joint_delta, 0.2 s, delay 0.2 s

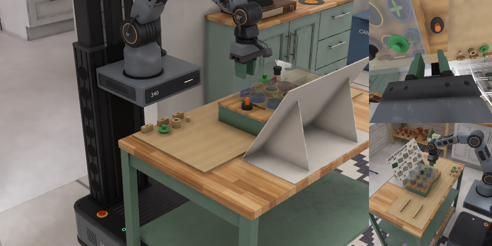R joints -4 27 90 -1 63 4, 547 6 186, 0 0 -100, 1 -100 0, 31. Torso joints 502. Camera 1665 -1309 833, -66 62 -43, 69 73 -1

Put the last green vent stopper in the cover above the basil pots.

R604458628497412400499
